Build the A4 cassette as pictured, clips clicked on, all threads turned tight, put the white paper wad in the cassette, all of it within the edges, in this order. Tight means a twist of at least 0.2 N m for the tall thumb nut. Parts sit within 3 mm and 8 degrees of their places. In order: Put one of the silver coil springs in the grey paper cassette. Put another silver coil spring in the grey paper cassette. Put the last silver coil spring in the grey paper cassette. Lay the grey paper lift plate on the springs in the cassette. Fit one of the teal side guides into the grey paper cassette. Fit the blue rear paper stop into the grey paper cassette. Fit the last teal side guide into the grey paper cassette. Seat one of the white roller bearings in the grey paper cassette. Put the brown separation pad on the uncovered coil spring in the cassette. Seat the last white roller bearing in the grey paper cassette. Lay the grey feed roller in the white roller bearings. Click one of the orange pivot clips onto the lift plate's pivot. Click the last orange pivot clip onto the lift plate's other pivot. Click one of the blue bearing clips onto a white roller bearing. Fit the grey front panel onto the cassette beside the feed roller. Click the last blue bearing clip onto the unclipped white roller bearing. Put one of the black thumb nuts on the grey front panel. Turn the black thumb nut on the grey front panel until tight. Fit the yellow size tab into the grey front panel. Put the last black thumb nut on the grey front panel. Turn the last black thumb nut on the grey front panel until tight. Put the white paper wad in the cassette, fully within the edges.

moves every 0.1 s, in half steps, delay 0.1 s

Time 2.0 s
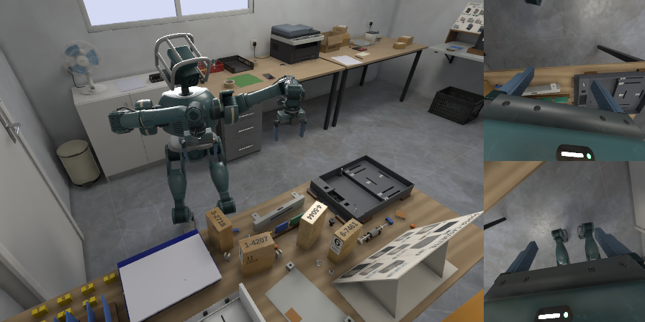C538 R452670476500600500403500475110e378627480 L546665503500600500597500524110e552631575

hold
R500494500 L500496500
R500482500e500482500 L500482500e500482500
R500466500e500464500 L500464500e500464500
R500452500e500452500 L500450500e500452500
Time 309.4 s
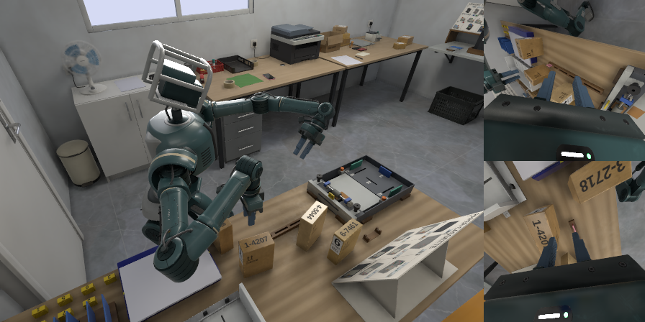C538 R499675394500600500468500595031e457644340 L553670473447573457572566523035e517637537

B497499418
B497499420
B497499422
B497499427
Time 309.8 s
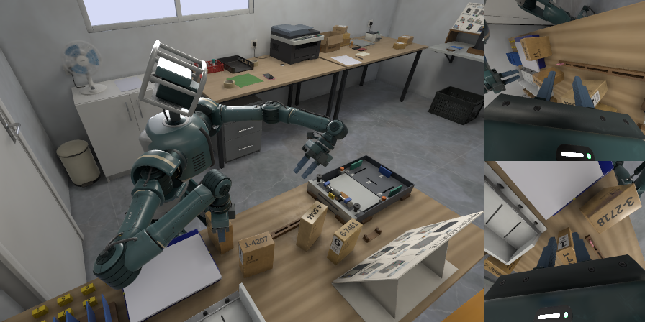C538 R477675380500600500491500600031e424644337 L548670443438573471575566505035e528637514

B497499434
B497500442
B498500451
B499500461
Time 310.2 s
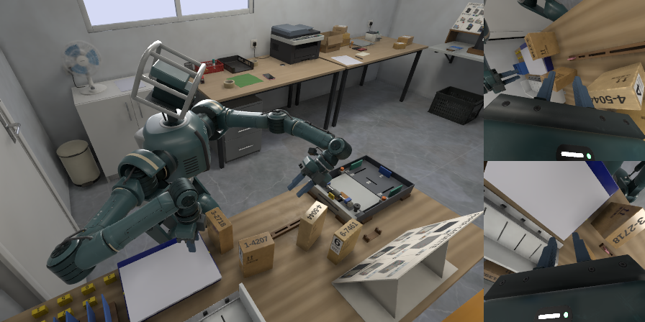C538 R457675372500600500509500600031e396644340 L539670421434573483575566491035e533637493

B499499471
B499500483
B500500492
B500500492
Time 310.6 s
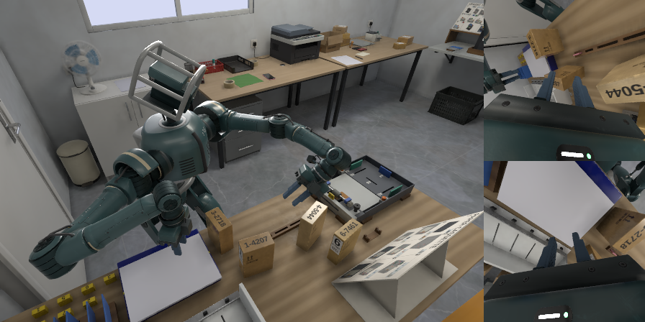C538 R449675370500600500517500599031e383644343 L535670412433573488574566486035e534637484

B500499483
B501498471
B501498459
R500500500 B501498449
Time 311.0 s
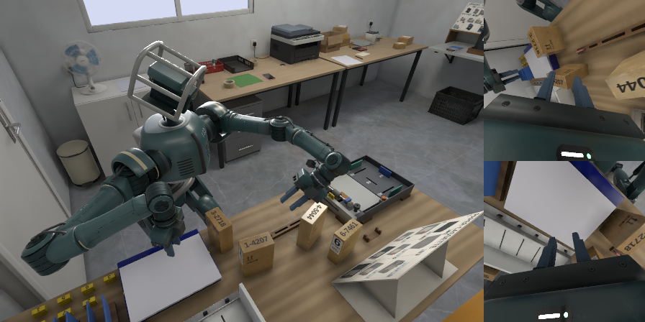C538 R443675368500600500523500597031e378644345 L531670406432573492573566481035e534637478

B501498440
B502497433
B502496426
B502496422
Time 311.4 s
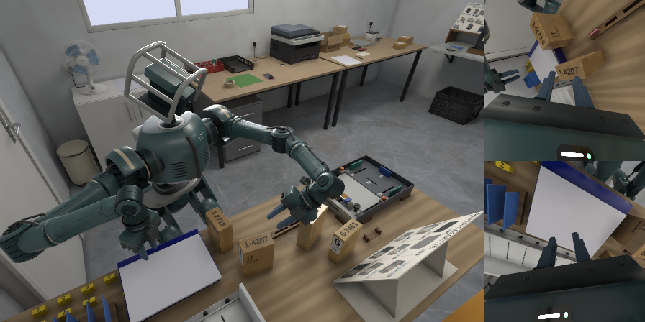C538 R424675365500600500540500592031e357644353 L517670386432573504568566469035e533637459

B502497419
B502497419
B502496419
B502496421
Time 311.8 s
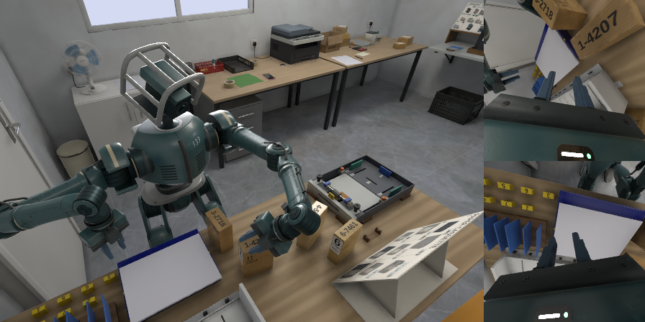C538 R399675367500600500560500580031e331644370 L494670365435573520559566454035e527637432

B502497425
B501497430
B501497437
B501497446
